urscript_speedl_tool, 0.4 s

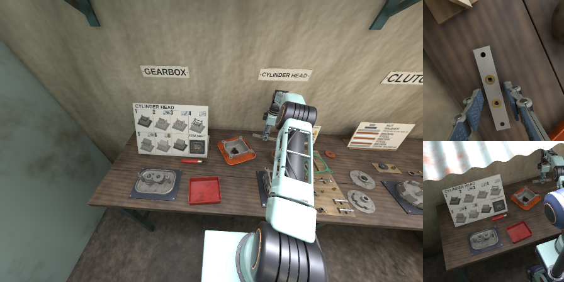R 359 655 673, 0 100 0, -30 1 -96, 42. Base. Camera 685, 0 73 69, 100 0 0

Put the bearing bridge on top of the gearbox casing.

speedl(in_tool([0.001, 0.000, 0.012, 0.00, 0.00, 0.02]), a=5)
rq_move(252)
set_base([0.000, 0.000, 0.000])
